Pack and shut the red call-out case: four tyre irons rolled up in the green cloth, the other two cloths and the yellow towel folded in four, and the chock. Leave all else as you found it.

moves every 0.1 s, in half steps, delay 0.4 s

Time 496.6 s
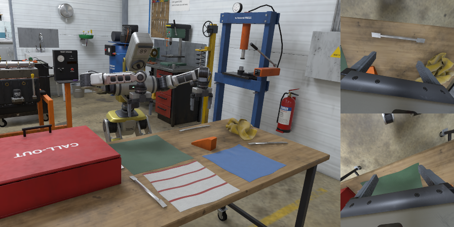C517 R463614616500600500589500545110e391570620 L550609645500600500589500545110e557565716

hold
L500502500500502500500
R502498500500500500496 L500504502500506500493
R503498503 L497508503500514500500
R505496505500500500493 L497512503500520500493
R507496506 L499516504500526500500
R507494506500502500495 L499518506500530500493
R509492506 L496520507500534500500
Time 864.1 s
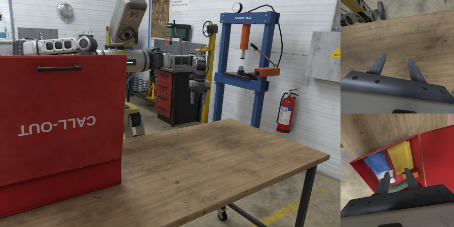C517 R422569513505598480549480415040e350527540 L544598635500600500597500525059e541544708

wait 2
R500490500e500486502 L500490500e500494498
R500474500e500470502 L500474500e500478498
R500464500e500462500 L500464500e500464498
R500466500e500464500 L500466500e500462498
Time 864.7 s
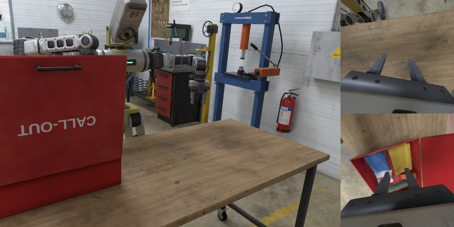C517 R423568515505598480554480418040e350526540 L544598635500600500597500525059e541544708

R500476500e500474500 L500476500e500474498
hold
hold
hold
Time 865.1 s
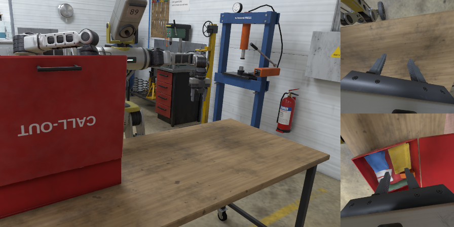C517 R423563515506598480554480418040e350521540 L544593635500600500597500525059e541540707

hold
hold
B500500506
B500500518
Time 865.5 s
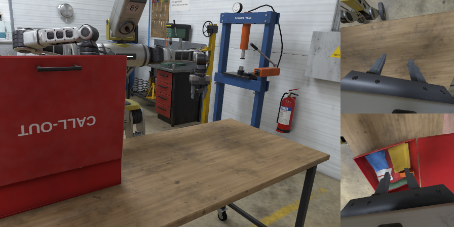C517 R423560515505598480554480418040e350518540 L544590635500600500597500525059e541536707

R502500500 B500500534
L502500502 B500500548
R504500501 B500500559
L500500502500498500500 B500500566
B500500570
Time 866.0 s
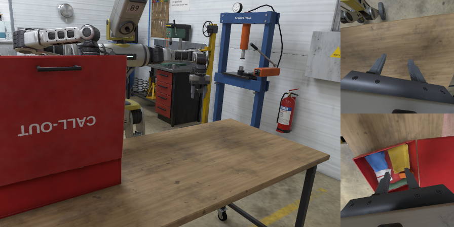C517 R428560515506598480557480420040e356518536 L544590639500600500596500529059e537536713

R500500500 B500500571
B500500569
B500500563
B500500553
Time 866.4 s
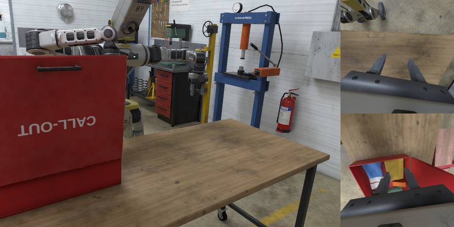C517 R452560517510598482570480432040e379518525 L543590661500600500589500547059e521536734

B500500541
B500500526
R498500498 L500500498 B500500511
R497500497 L501500496
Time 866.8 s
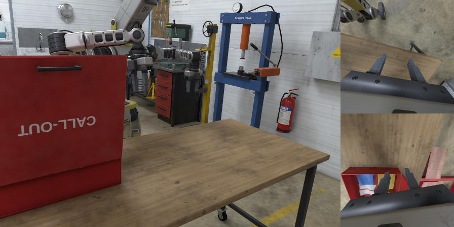C517 R474560524513598484581480445040e398518519 L538590682500600500579500562059e506536747

hold
hold
hold
R497490495498502500500
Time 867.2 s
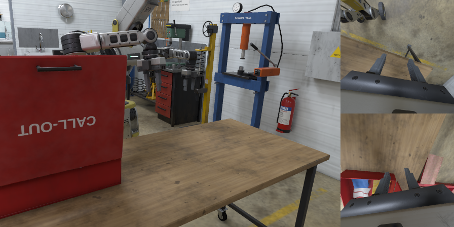C517 R485560528514598485586480453040e408518516 L534590691500600500573500568059e498536754

R494478489494506499497
R490460479490512498500
R486444470486516497500
R481430463482520496500
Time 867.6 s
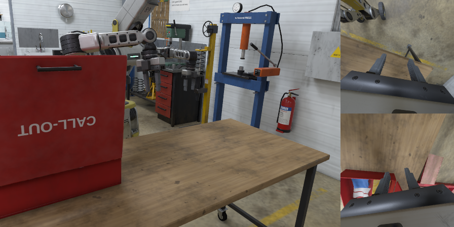C517 R484560528514598485586480453040e408518516 L534590691500600500573500568059e498536753

R480422459480522496497
R479418457478524495500
R479418457478524497500e496466511
R478418459478522497500e494454517
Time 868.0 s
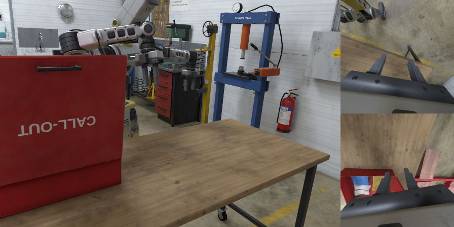C517 R482552524514596477582476448037e407516517 L534590691500600500573500568059e498536753

R476418458478522495496e490452520
R475422452478524495500e487454522
R473430443480524498500e490460520
R469444432484518507500e499474514
